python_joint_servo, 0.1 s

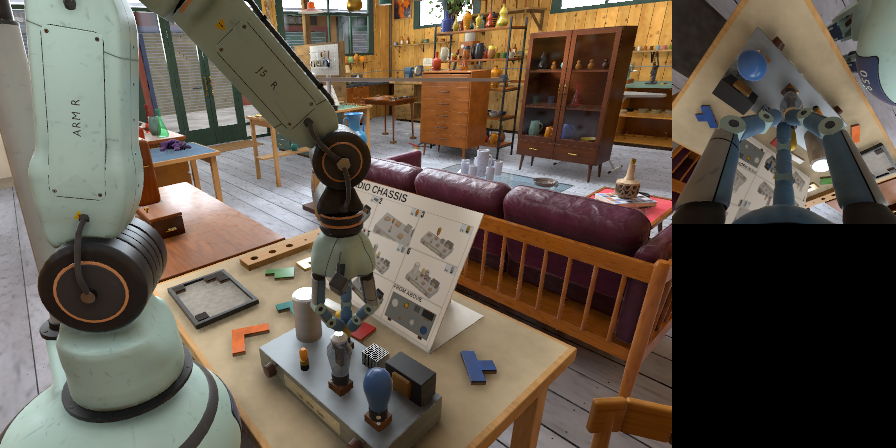R joints 29 0 138 3 38 -139, 259 -145 198, -1 0 -100, -31 95 0, 5, tips 0 -12 146, 9 5 146, -9 5 146. Torso joints 319. Base. Camera -53 -546 565, 56 74 -38, 78 -62 -5
arm.servo_j([0.508, 0.003, 2.413, 0.046, 0.670, -2.427])
arm.gripper.move(0.005)
arm.move_thumb(0.000, -0.012, 0.146)
arm.move_index(0.009, 0.005, 0.146)
arm.move_middle(-0.009, 0.005, 0.146)
torso.move(0.319)
base.move(0.000, 0.000, 0.000)

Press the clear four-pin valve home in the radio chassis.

arm.servo_j([0.450, 0.019, 2.454, 0.054, 0.613, -2.376])
arm.gripper.move(0.000)
arm.move_thumb(0.000, -0.009, 0.145)
arm.move_index(0.005, 0.003, 0.144)
arm.move_middle(-0.004, 0.003, 0.144)
